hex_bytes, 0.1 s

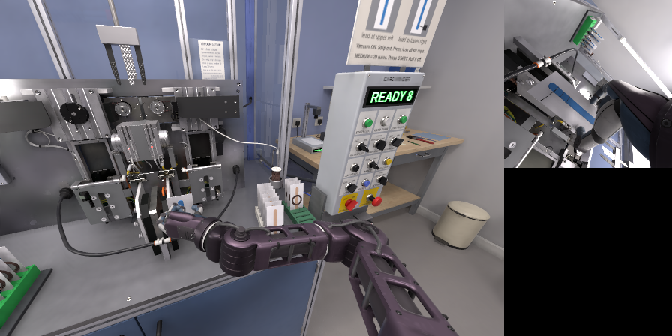R -176 285 354, -35 0 94, -94 0 -35, 31, tips 13 9 94, 13 69 94, 5 37 53, -9 35 47, -18 35 43. Base. Head -20 26. Camera 496, 0 44 90, 100 0 0

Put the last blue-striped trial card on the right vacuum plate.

800800800800800800CD180080080080080080080080080080080080080080080080C73A7FF800800
